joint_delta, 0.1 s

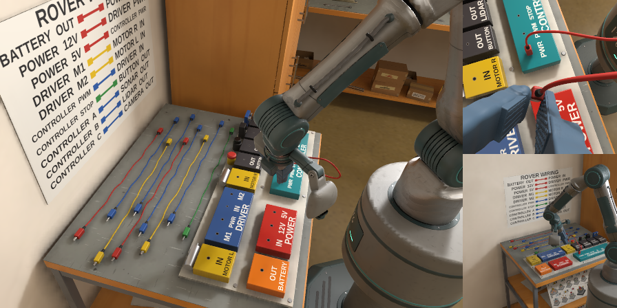R joints -28 17 122 -24 60 -13, 397 93 158, -7 -43 -90, -84 52 -18, 11. Torso joints 53. Base. Camera 391 710 726, 16 -75 -65, -97 -25 5

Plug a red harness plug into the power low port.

R499580485527488392489 B500500500
